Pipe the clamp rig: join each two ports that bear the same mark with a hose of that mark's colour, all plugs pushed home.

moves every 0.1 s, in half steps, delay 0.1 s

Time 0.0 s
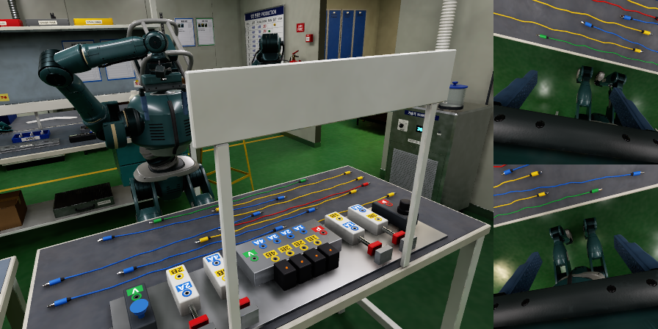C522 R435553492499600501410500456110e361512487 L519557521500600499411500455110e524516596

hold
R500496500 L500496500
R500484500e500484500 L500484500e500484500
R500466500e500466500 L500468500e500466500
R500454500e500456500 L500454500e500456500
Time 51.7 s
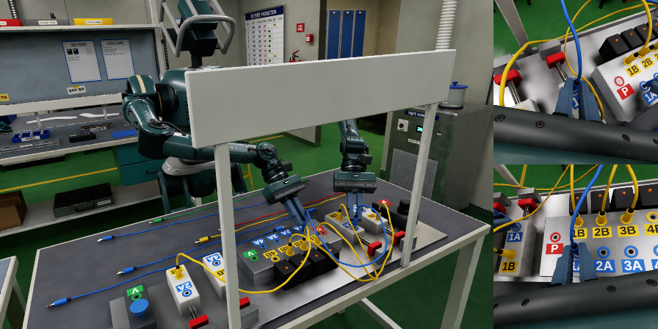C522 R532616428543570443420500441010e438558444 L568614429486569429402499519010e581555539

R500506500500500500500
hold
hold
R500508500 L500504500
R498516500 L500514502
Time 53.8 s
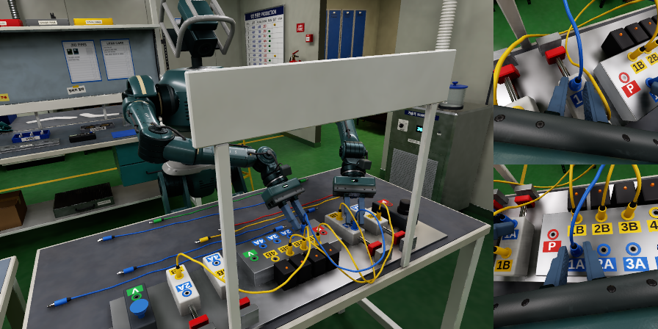C522 R531619428543570442420500441023e437560444 L568617429486570430402499519023e581557539

R497494505 L501494506
R492486510 L503486514
R483472521501498504500 L505472528501502498500
R475460533502496508500e487466489 L508460541505504497500
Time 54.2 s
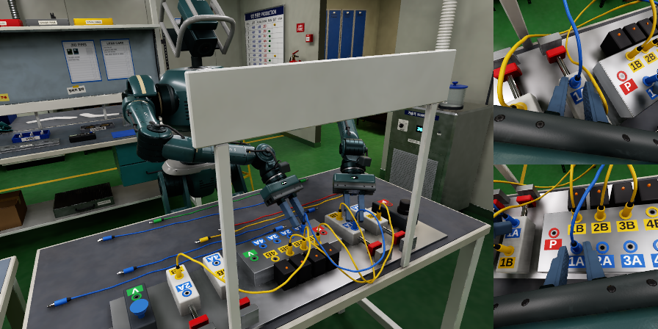C522 R529614432542571443420499440023e436558443 L569613434486570430402500520023e582556543

R469448541504490516500e486450487 L511448553512506491500
R462448545506484523507 L516448564519510485507
R457462542508478533500 L521462573526514481500
R456480538508474541500 L526482580533518477500
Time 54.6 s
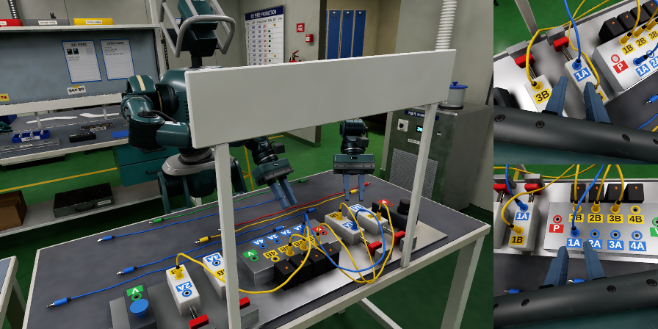C522 R521605441535580452430488430030e433548441 L572604448490581443404508528030e585548552

R456500530510470547500 L532502585538522472500e506470523
R455514526513468550500e502484500 L535516588540524469500e502474518
R454518524513468552500e514484505 L537520588540522469500e500482515
R454518524513468552500e521482509 L537520588542522471500e501488512
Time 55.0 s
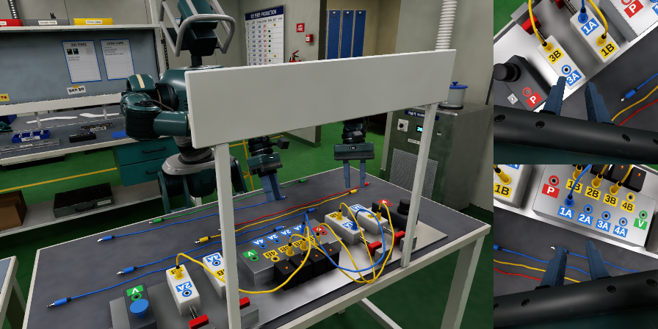C522 R511607446512593465456474414030e434543441 L579607466502595469413517547030e586543556

R454514522511466551500 L539518589542522471500e500488508
R452516522513466550500 L537518590542522469500e501492510
R452518520513468550500 L536518586540522469500e500490508
R455520519511468551500 L537522583540522469500
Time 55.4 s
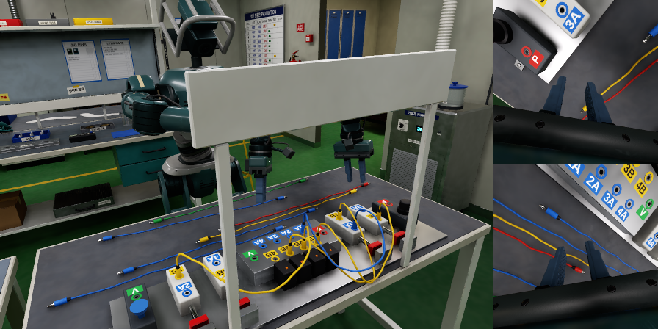C522 R501611451485595474489472405030e439541443 L587610485521598496427519565030e586541559

R457526519511466551500 L537526579540522469500
R457532519513466550500 L534532578542522469500
R459536517513468550500 L534534576540522471500
R458536515510468549500e546516528 L533534574540522471500
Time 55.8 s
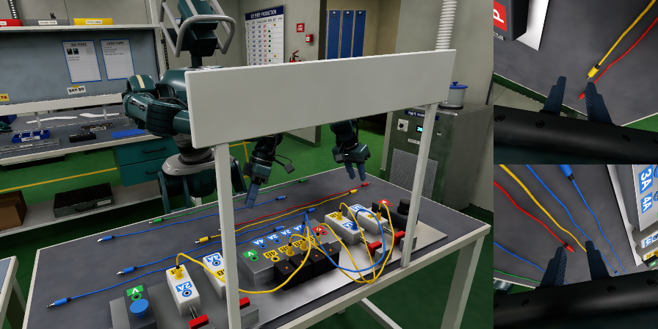C522 R493617454460588475518481404030e446545447 L594616499541590516440513579030e586542560

R460532514510468547500e542506529 L533534572538522472500
R466528513509470543500e543512530 L531530564534520473500
R473522509508478533500 L522522548528514479500
R483516506506486523500 L514514532517510487500
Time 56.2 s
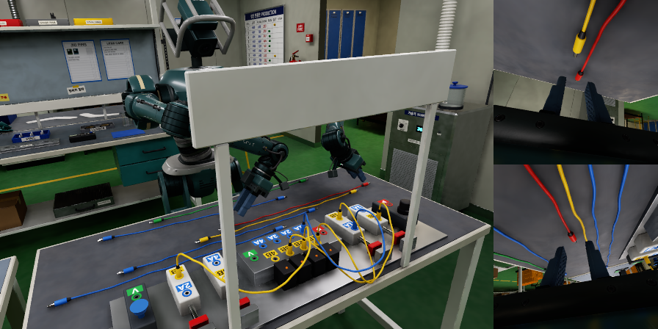C522 R486623457441575470542496409030e454548453 L600623513560575530453502588030e586544559

R490508502503494512500 L506506515509506494500
L501502506
hold
hold
R493508496500500500491 L507506502500498500491
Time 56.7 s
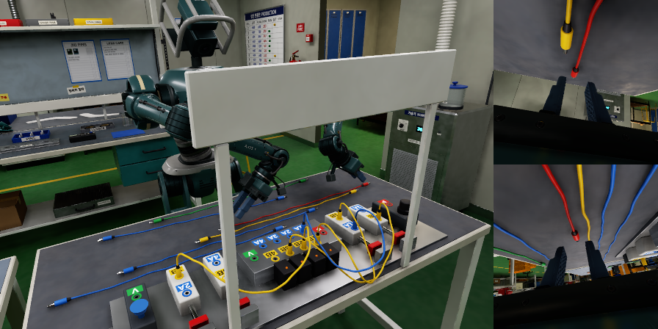C522 R485624457438572469544500410030e455549454 L601623515562572531456500590030e586545559

R485514491 L516512506
R476524485 L525520510e500516515
R473528484 L530524511
R478530487500498500500 L523526511
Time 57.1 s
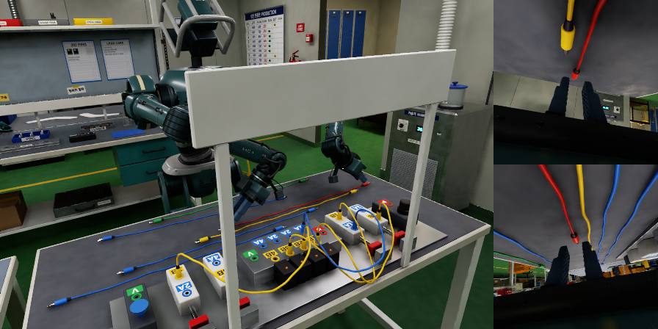C522 R480628455438572469544500410021e452551452 L606627517562572532455500589021e586547561

R488528493 L512524505
R495520497 L504520501
R498514499 L502516500
R500508500
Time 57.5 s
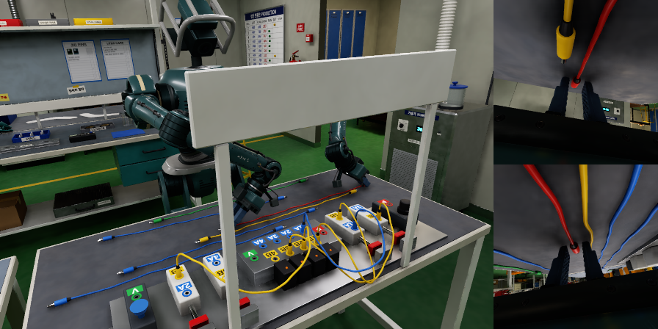C522 R478632454438572469545500411021e452553452 L608631517562572531455500589021e586549560

hold
hold
R500508500500500500479 L500506500500500502479
hold
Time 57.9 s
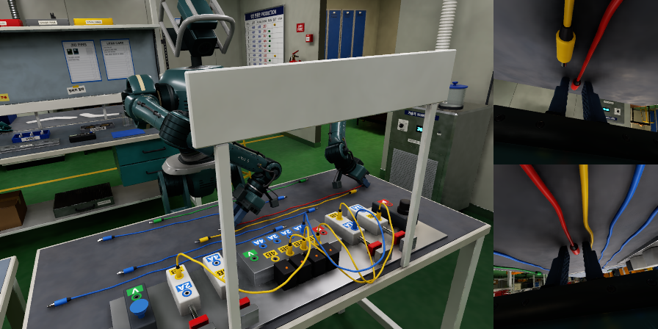C522 R478632454437571469545500411016e452554452 L608631517563572531455501589015e586549560

L499506504
hold
hold
hold
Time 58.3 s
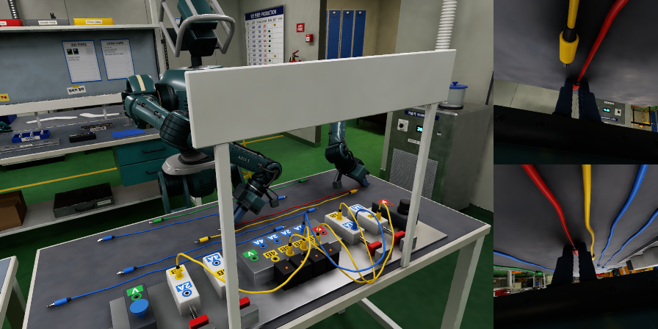C522 R478632454437571469545500411009e452554452 L608631517563572531455501590010e586549560

R500496498499502496500 L499494504
R501482498499504494500 L499480504499498504500
R503456497498506490500 L500456498493494504500
R506436500497508486500 L497440497487490505500
R512428497496514476500e470442479 L500432492480486511500e500486525
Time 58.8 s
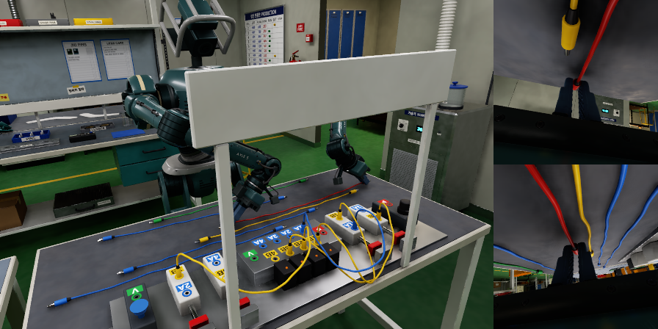C522 R479624454441575470541496409009e449548449 L607623517559575530452503588010e586546565

R519426493494522468500e464440478 L505428486471482516500e497476552
R526426489492528459500e453442477 L510426481462476520500
R530428488490532453500 L511428479458472523500
R533430485490532451500 L511430477456470523500
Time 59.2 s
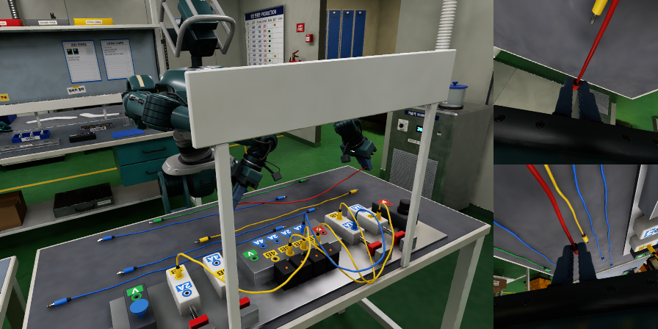C522 R484609452460588474520481404009e439536444 L609608513543588517437516576010e585542577

R535430483488532452500 L512430472456470523500
R538434478488534452500 L513434468456470523500
R543442473490534451500 L513442462456470523500
R547452467489532449500 L514450455456470521500
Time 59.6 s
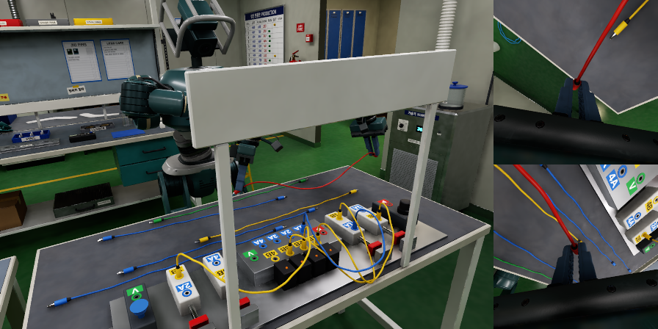C522 R493594447487595473486472405010e429529441 L611594506525597494419525553010e584541583

R551456465489532449500 L514458451454470522500
R552458462490532451500e474486496 L514460449454470524500
R554460460488534452500 L515460447456472523500
R561464456490534451500 L515464438458470523500
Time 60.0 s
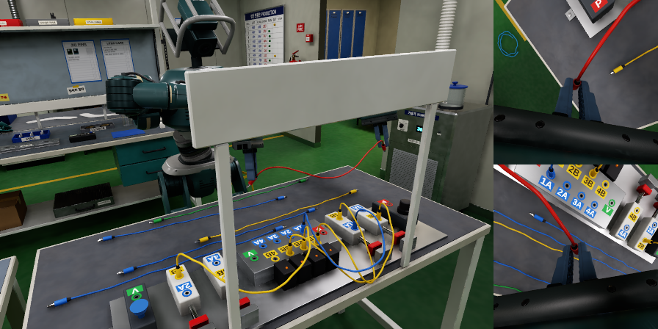C522 R504585439514593465454475415010e424526441 L614584496513593467406522525010e584541584

R570472449493534454500 L513470429460468522500
R584480440498536457500 L511482413467468523500
R595492435500536461500 L510492401473468523500e510484440
R600508440503530470500 L500510395483472521500
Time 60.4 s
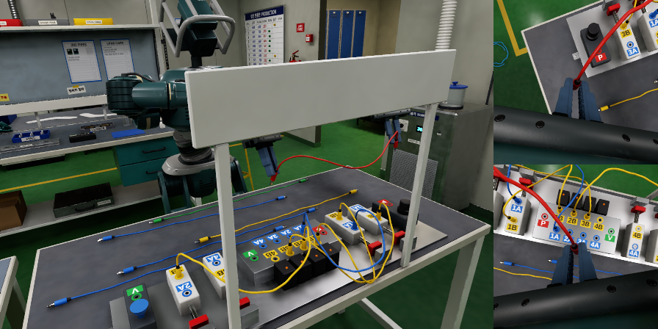C522 R521581427531585457428491431010e429530441 L617580478507585447400508498010e585539576

R601526452505522480500e585532528 L487524400489480515500
R593548475505514488500e585536534 L471550419496488507500
R577568495500506494500 L462566439497494503500
R553578515490500492500 L458578465489500499500
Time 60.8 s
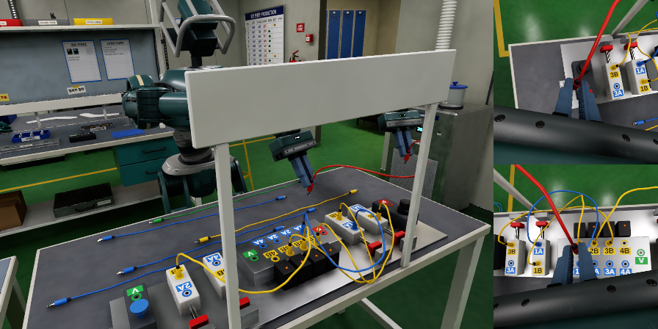C522 R538588420534583456420501441010e446538448 L613587461507582444401500487010e586539562

R534582527483500490500 L460582487479502497500
R518576529483500488500 L468576504477500498500
R508566523484498487500 L477564508479500499500
R503548512487498491500e500520502 L487546505485502498500
